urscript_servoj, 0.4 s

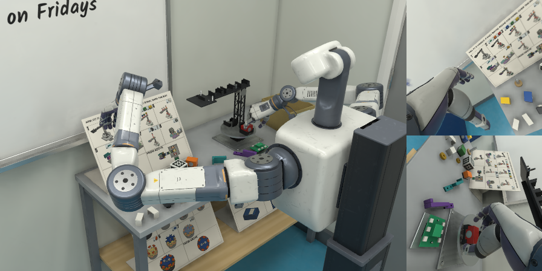R joints 73 68 -86 87 112 -33 -76, 628 -361 108, 47 -9 -88, 35 93 9, 38, tips 15 10 124, 15 83 125, 6 44 74, -10 40 66, -21 39 60. L joints 81 55 -53 99 66 -91 36, 599 309 332, 0 0 -100, -100 0 0, 96, tips 15 12 123, 21 -106 124, 4 -106 125, -13 -107 122, -28 -104 102. Torso joints 627. Base. Camera -548 979 1039, 65 -58 -48, -66 -75 1
servoj([1.2704, 1.1837, -1.4947, 1.5206, 1.9603, -0.5837, -1.3184]) # right
rq_move(154) # right
set_thumb([0.015, 0.010, 0.124]) # right
set_index([0.015, 0.083, 0.125]) # right
set_middle([0.006, 0.044, 0.074]) # right
set_ring([-0.010, 0.040, 0.066]) # right
set_little([-0.021, 0.039, 0.060]) # right
servoj([1.4110, 0.9654, -0.9206, 1.7349, 1.1452, -1.5856, 0.6208]) # left
rq_move(0) # left
set_thumb([0.015, 0.012, 0.123]) # left
set_index([0.021, -0.106, 0.124]) # left
set_middle([0.004, -0.106, 0.125]) # left
set_ring([-0.013, -0.107, 0.122]) # left
set_little([-0.028, -0.104, 0.102]) # left
set_torso([0.627])
set_base([0.000, 0.000, 0.0000])

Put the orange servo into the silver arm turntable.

servoj([1.3589, 1.2636, -1.6490, 1.7083, 1.5482, -0.4584, -0.6018]) # right
set_little([-0.021, 0.039, 0.059]) # right
